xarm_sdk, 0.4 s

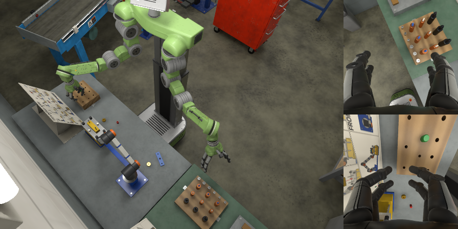R 518 -304 142, 0 0 -100, -99 -10 0, 35, tips 19 -26 146, 18 26 147, -18 26 147, -18 -26 147. L 269 719 261, 17 47 -87, 91 -42 -5, 126, tips 18 74 147, 18 -74 147, -18 -74 147, -18 74 147. Base. Camera 775 796 1505, -39 -33 -86, -69 72 4
right.set_servo_cartesian([518.1, -304.0, 142.3, 179.9, 0.1, -84.1])
right.set_gripper_position(239)
right.move_thumb(18.7, -25.7, 146.1)
right.move_index(18.4, 25.8, 146.9)
right.move_middle(-18.4, 25.8, 146.9)
right.move_ring(-18.4, -25.7, 146.6)
left.set_servo_cartesian([269.1, 719.0, 260.8, -176.7, -29.8, 63.7])
left.set_gripper_position(850)
left.move_thumb(18.4, 74.0, 146.6)
left.move_index(18.4, -74.0, 146.6)
left.move_middle(-18.4, -74.0, 146.6)
left.move_ring(-18.4, 74.0, 146.6)
base.move(0.0, 0.0, 0.0)

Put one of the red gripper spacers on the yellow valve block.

right.set_servo_cartesian([490.3, -415.0, 112.5, 179.7, -0.2, -81.7])
right.set_gripper_position(235)
right.move_thumb(18.7, -25.2, 146.2)
right.move_index(18.4, 25.7, 146.9)
right.move_middle(-18.4, 25.3, 146.8)
right.move_ring(-18.4, -25.6, 146.7)
left.set_servo_cartesian([269.1, 718.9, 260.8, -176.6, -29.8, 63.7])
left.move_index(18.4, -74.1, 146.5)
left.move_middle(-18.4, -74.1, 146.5)
base.move(0.1, 0.1, 0.0)
